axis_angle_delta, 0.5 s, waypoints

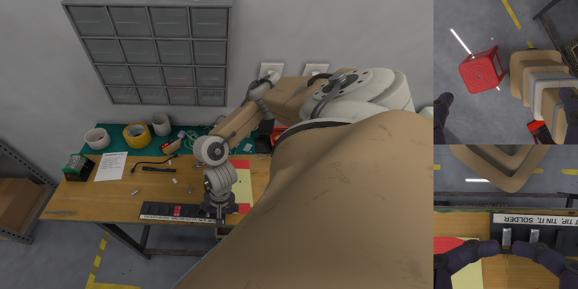R 198 -275 30, 0 0 -100, 85 52 0, 12, tips 0 -15 130, 0 14 131. L 279 284 339, 0 0 -100, 0 -100 0, 126, tips 0 75 146, 0 -74 147. Base. Head -55 50. Camera 60 -63 688, 37 -53 -77, -82 -57 0

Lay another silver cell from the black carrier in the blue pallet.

right position: 0.1 0.1 -1.5; rotation: 1.00 -0.02 0.02 0.1; thumb: 0.0 0.1 0.0; index: 0.0 0.0 0.0
left position: 0.0 0.0 0.0
base: 0.0 0.0 0.0
